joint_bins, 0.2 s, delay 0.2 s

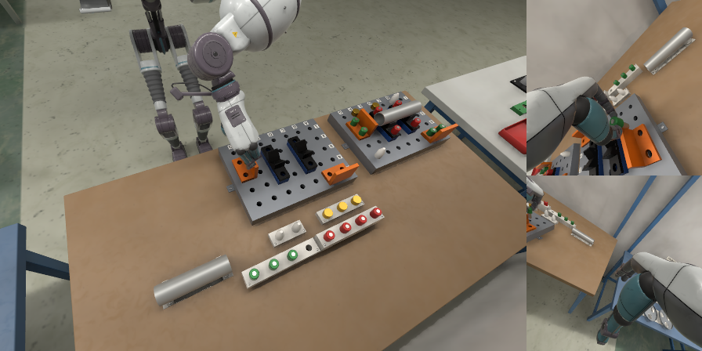R joints 96 89 -32 131 -94 86 -139, 542 -404 316, 0 0 -100, 100 0 0, 119, tips 21 -14 152, 30 130 154, 6 130 155. L joints 148 30 -119 102 65 -74 78, 824 108 157, 2 26 -96, -99 -9 -5, 8, tips 21 -38 153, 24 -77 155, 9 -56 78. Torso joints 351. Base. Camera 1169 -41 674, -45 27 -85, 38 92 9

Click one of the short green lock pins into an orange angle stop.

127 128 127 128 128 127 128 255 128 128 128 128 128 128 128 128 128 125 128 127 129 125 129 131 0 128 128 128 128 128 128 128 128 128 129 128 128 128
